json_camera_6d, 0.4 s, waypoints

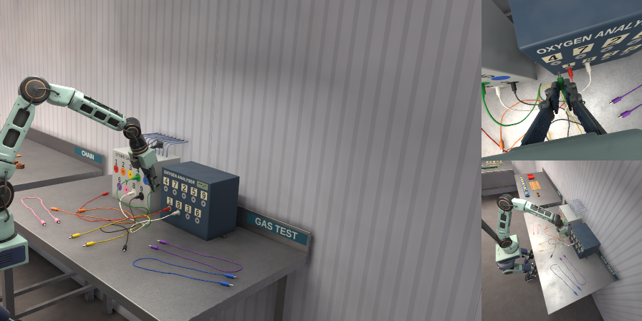R -350 109 1799, 20 82 54, 76 22 -62, 12. Base. Camera 741, 8 -97 -24
{"arm": {"position": [-0.350, 0.109, 1.799], "rotation": [0.623, -0.533, 0.573, 0.756, 0.220, -0.617], "gripper": 0.012}, "base": [0.000, 0.000, 0.000]}

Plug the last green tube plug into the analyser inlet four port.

{"arm": {"position": [-0.345, 0.107, 1.807], "rotation": [0.618, -0.526, 0.584, 0.761, 0.216, -0.611], "gripper": 0.000}, "base": [0.000, 0.000, 0.000]}
